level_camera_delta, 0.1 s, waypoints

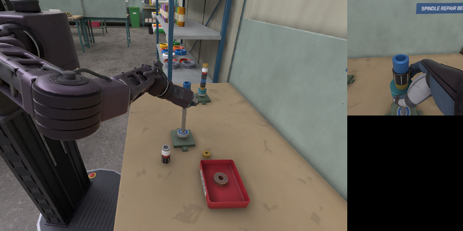R 55 316 580, 18 75 63, 97 -1 -26, 41, tips 14 12 104, 19 65 105, 6 65 105, -8 36 47, -19 35 42. Camera 506, 2 55 84, 100 -3 0

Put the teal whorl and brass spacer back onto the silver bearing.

R499527500500500500487t502519496i499490499m500493499r500500500l501499501
